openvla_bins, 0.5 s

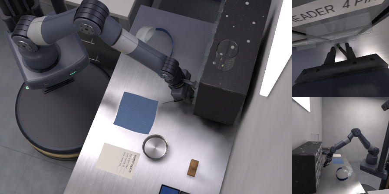R 177 -4 1714, 44 45 78, -23 89 -39, 33. Camera 1589, -3 -40 -92

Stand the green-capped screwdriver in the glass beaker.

128 128 128 128 128 128 0
